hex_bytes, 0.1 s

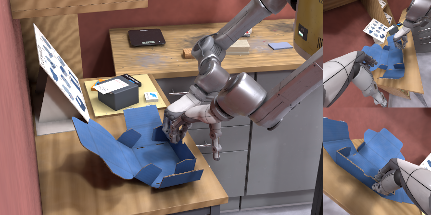R 43 861 1390, -10 99 -4, -92 -11 -38, 0, tips 17 44 134, 24 57 135, 6 56 134, -11 55 131. L 90 707 1110, -7 100 5, 78 9 -62, 104, tips 9 10 133, 24 -112 135, 7 -113 135, -11 -113 132. Base. Camera 911, 0 47 88, 100 1 0

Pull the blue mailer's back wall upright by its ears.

800800800800800800FFF8008008008008008008008008008008008007F47F38068067F3801000800800800800800800800800800800800800800800800
